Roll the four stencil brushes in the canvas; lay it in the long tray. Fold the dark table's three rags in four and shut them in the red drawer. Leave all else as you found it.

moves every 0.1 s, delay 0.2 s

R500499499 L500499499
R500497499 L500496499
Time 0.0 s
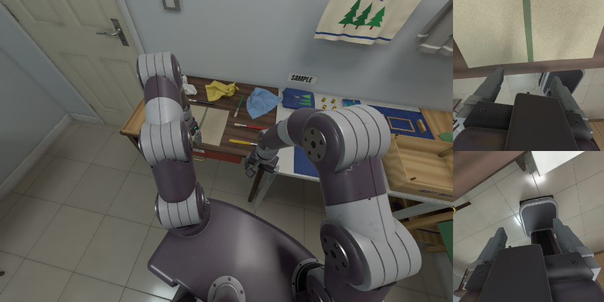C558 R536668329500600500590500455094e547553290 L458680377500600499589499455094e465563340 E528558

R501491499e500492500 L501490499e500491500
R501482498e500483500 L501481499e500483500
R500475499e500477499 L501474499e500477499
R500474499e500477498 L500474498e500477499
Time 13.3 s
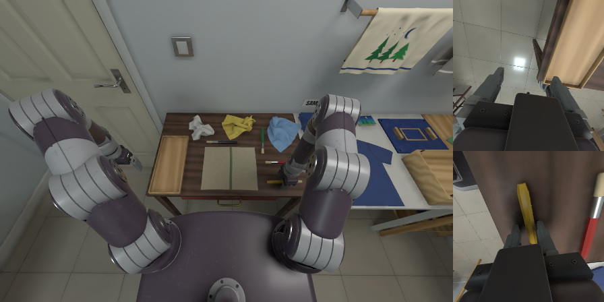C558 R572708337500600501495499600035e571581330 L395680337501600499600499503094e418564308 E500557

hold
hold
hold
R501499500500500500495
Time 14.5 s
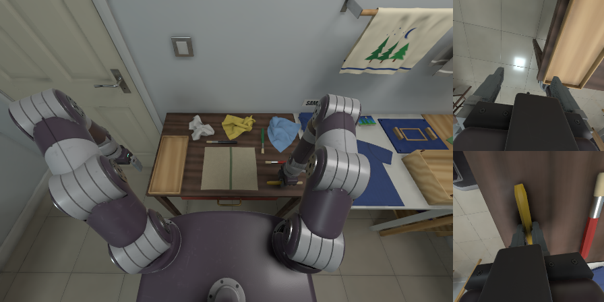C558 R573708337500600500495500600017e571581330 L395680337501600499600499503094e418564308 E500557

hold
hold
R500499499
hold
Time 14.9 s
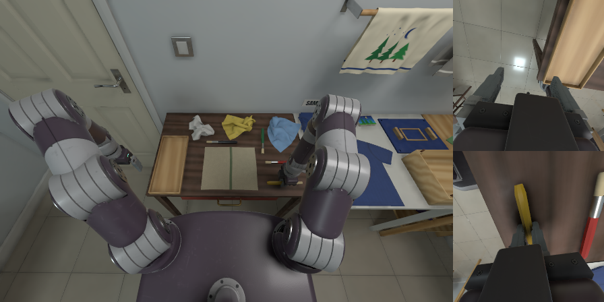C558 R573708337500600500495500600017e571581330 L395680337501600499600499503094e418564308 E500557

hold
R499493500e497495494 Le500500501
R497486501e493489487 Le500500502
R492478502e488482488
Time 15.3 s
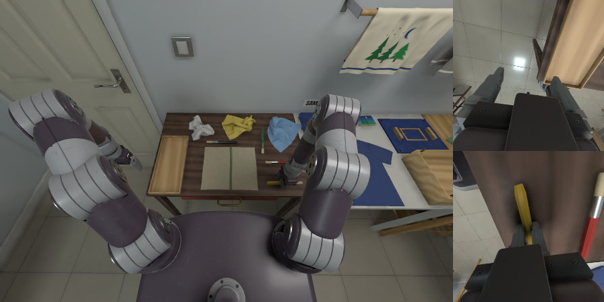C558 R573708337500600500495500600017e571581330 L395680337501600499600499503094e418564308 E500557

R486475503e485479491
R477480506
R468488508
R461494509
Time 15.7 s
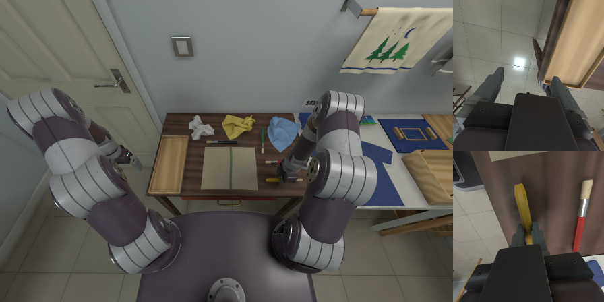C558 R569700338500600501496499600017e567574325 L394680337501600499600499503094e418563308 E500557

R458498509500501501500
R456499509
R456499509
R456500510
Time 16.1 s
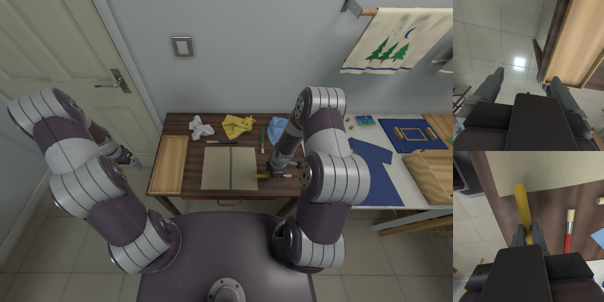C558 R554697341501600500496500600017e554571325 L395680337501600499600499503094e418563308 E500557

R456500510500501501500
R456499510
R456499509501501501500
R456500509
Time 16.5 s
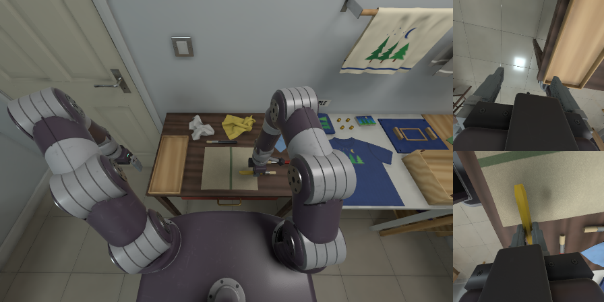C558 R536697345501600500497500600017e540572326 L395680337501600499600499503094e418563308 E500557

R458500509500501501500
R460501509
R465504508
R473509506
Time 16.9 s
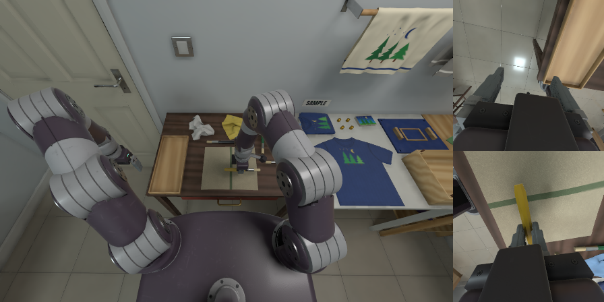C558 R520697348501600501498499600017e528574324 L395680337501600499600499503094e418563308 E500557

R482514503
R489517501
R494517500
R497514500
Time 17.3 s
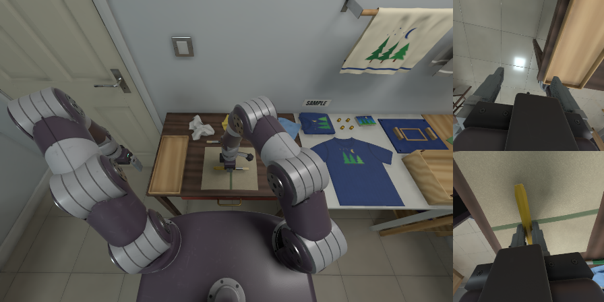C558 R506700351500600500498500600017e520580324 L395680337501600499600499503094e419563308 E500557

R498509500
R499504499
hold
hold
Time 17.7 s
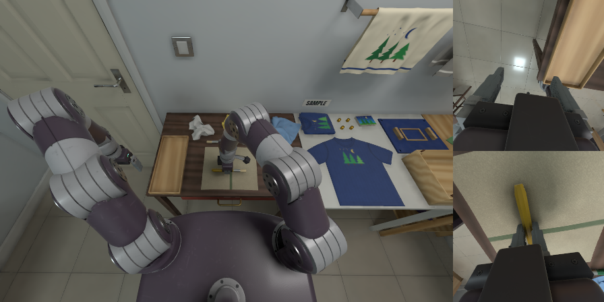C558 R503707351500600500498500600017e518586325 L395680337501600499600499503094e419563308 E500557

hold
hold
R501499499500500500511
hold
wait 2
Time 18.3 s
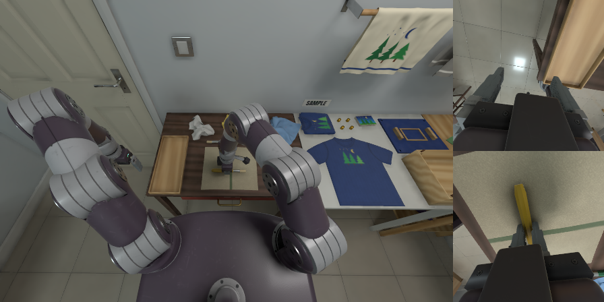C558 R503707351500600500499500600017e518586325 L395680337501600499600499503094e419563308 E500557

hold
hold
R502493500
R503485500500500500510
R507478500
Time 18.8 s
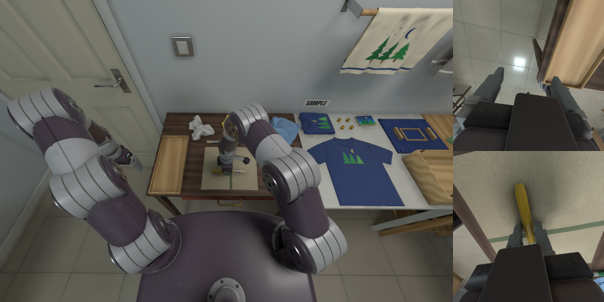C558 R503707351500600500498500600028e518586325 L395680337501600499600499503094e419563308 E500557

R512475500
R521479502
R530485504
R538492505
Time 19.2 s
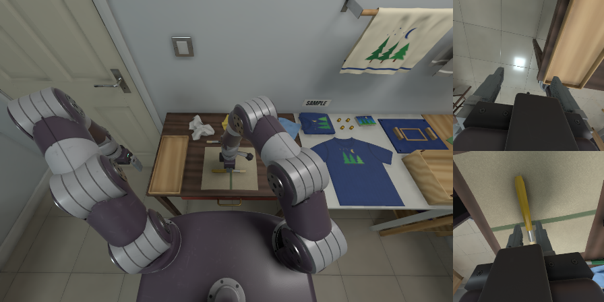C558 R507698352500600501498499600028e521579324 L395680337501600499600499503094e419563308 E500557

R543496506
R545499507
R545499506500499499500
R545499506
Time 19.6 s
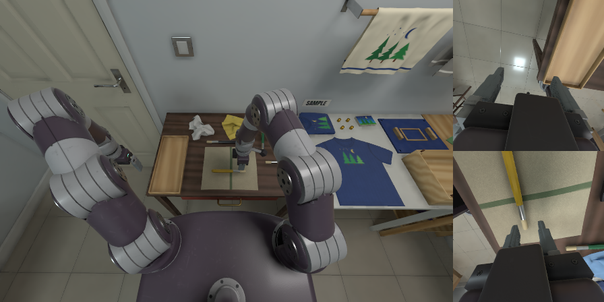C558 R522695355499600500499500600038e531574326 L395680337501600499600499503094e418563308 E500557

R544499506
R544499507
R545499507
R545499507501499500500
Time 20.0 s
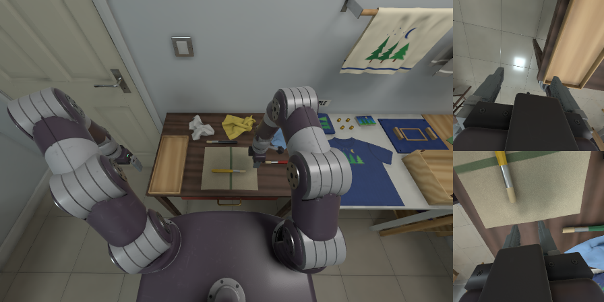C558 R540695358500600500498500600038e543574328 L395680337501600499600499503094e418563308 E500557

R545499506
R545499506
R544499507500500499500
R540502506
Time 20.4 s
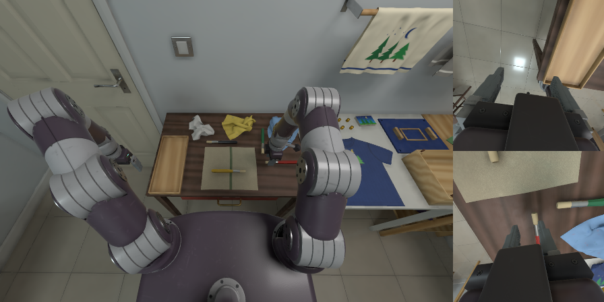C558 R559695362499600501497499600038e556575330 L395680337501600499600499503094e418563308 E500557

R535506505
R526511504500499499500
R518514502
R510514501
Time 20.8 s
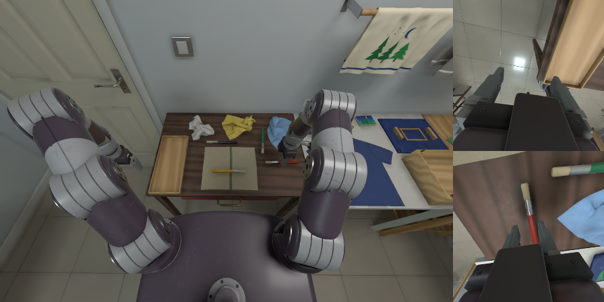C558 R572696365499600501497499600038e566578330 L394680337501600499600499503094e418563308 E500557

R505511500
R503505499
hold
hold
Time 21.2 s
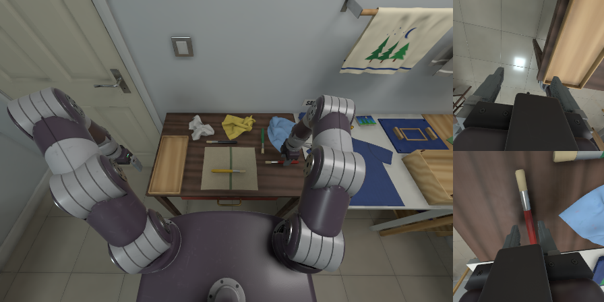C558 R577702366500600500496500600038e570583332 L394680337501600499600499503094e418563308 E500557

hold
R500502500
R500506500500500500495
R500509499
R500511499500500500494
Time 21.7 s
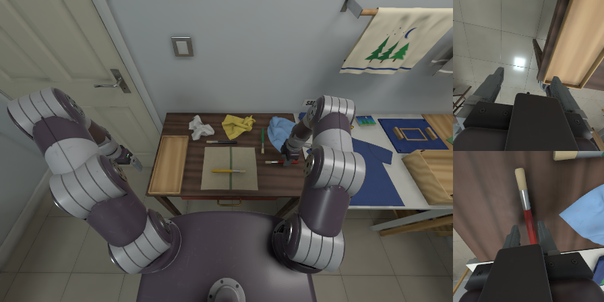C558 R578702366500600501496499600038e570584332 L394680337501600499600499503094e418563308 E500557

R500510499
R500507499
hold
hold
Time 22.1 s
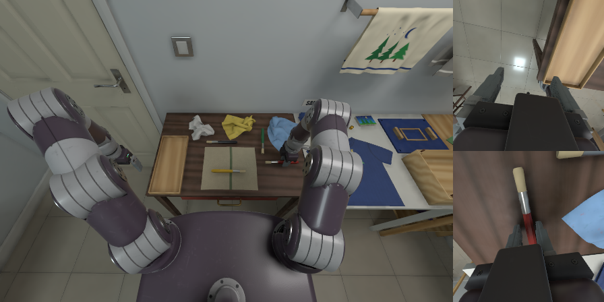C558 R578707366500600500496500600030e570588333 L394680337501600499600499503094e418563308 E500557

hold
R501500499500500500495
hold
R500499499500500500495
R500499499
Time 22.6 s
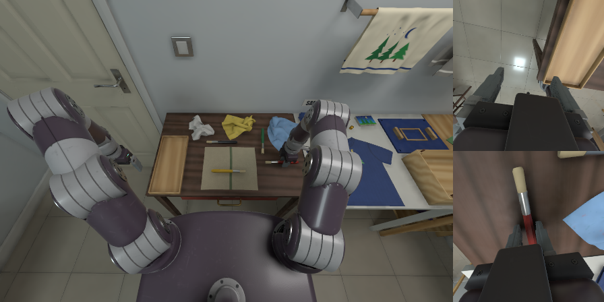C558 R578708366500600500496500600030e570588333 L394680337501600499600499503094e418563308 E500557

R500499499501500500495
hold
R500499499500500500495
hold
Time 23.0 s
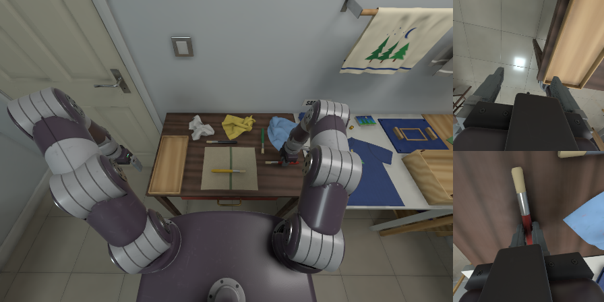C558 R578708366500600501496499600017e570588333 L395680337501600499600499503094e418563308 E500557

R501499500500500500495
hold
hold
R500499499500500500504
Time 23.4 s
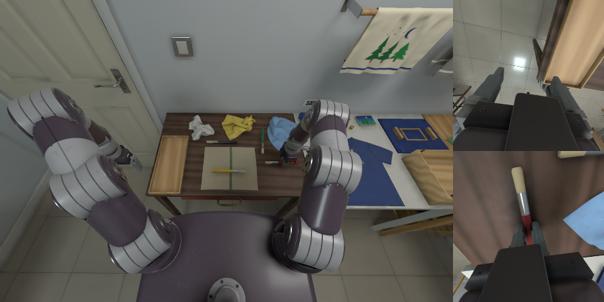C558 R578708366500600501496500600017e570588333 L394680337501600499600499503094e418563308 E500557

hold
R499496499
R498489498
R494481498
R488474498
R480475497
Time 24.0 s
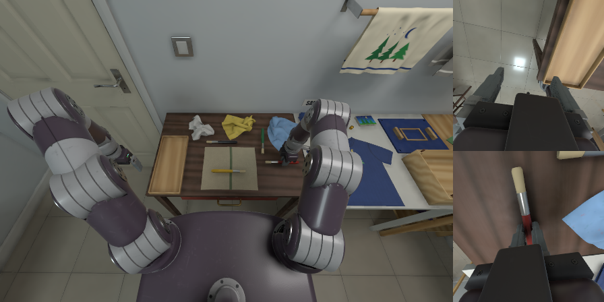C558 R577706365500600501496499600017e570586333 L394680337501600499600499503094e418563308 E500557

R470482496
R462490495500501501500
R457496494
R455499494
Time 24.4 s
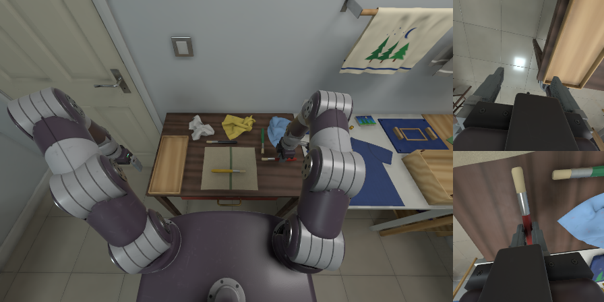C558 R571697365501600501496499600017e564578331 L394680337501600499600499503094e418563308 E500557

R454500494
R453499494
R453500493500501501500
R453500493
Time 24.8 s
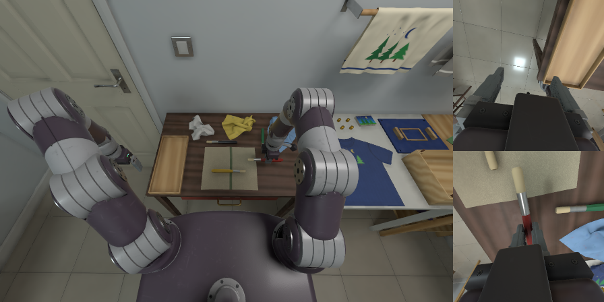C558 R551696362501600501497499600017e552576330 L395680337501600499600499503094e418563308 E500557

R454500494
R454500494
R455500494
R458502494500501501500
